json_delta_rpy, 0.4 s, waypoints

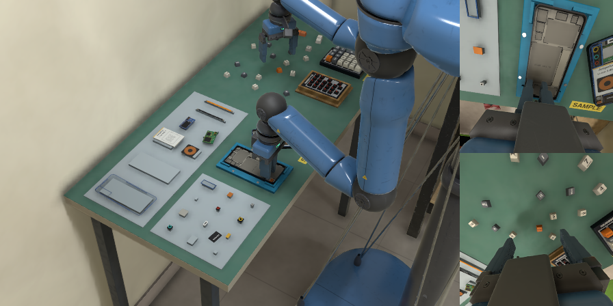R 590 -235 967, 0 0 -100, -50 -87 0, 94. L 346 176 926, 0 0 -100, 7 -100 0, 17. Base. Camera -253 1144 2128, 42 -57 -71, -80 -60 0

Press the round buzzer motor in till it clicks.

{"right": {"position": {"x": -0.1, "y": 0.1, "z": 0.1}}, "left": {"position": {"x": -0.8, "y": -0.7, "z": -11.2}, "rotation": {"roll": -0.1, "pitch": -0.1, "yaw": 0.0}}, "base": {"forward": -0.1, "left": -0.1, "turn_left": 0.0}}
